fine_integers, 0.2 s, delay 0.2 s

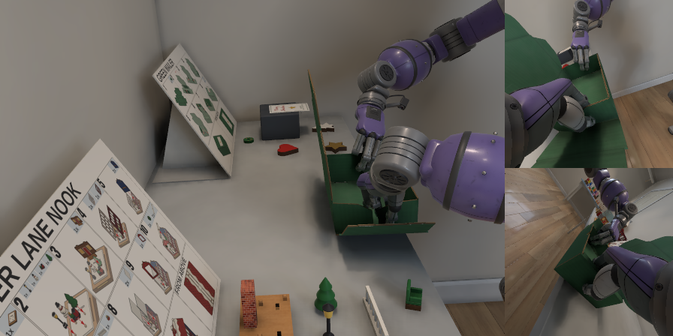R 484 -141 816, 36 15 -92, 5 98 18, 4, tips 16 42 123, 23 60 123, 6 61 123, -10 42 64. L 483 86 811, -15 -13 -98, -19 98 -10, 0, tips 14 -40 124, 24 -51 126, 7 -55 126, -10 -43 55. Base. Camera 707 865 1273, 2 -92 -40, -100 1 -7
48367,-14132,81642,1161,27705,2438,351,1589,4210,12251,2307,6002,12308,639,6119,12272,-1008,4159,6361,48330,8560,81145,2761,-29658,1726,0,1432,-4049,12355,2420,-5113,12552,671,-5451,12625,-1041,-4339,5529,0,0,0

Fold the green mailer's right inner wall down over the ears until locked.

48391,-13914,81672,1090,28711,1963,0,1856,6750,10951,2228,5428,12118,562,5354,12002,-1009,4182,5955,48282,8628,80754,2802,-29666,1682,0,1782,-5894,11672,2117,-4194,12203,545,-4311,12034,-1038,-4336,5537,-1,6,2
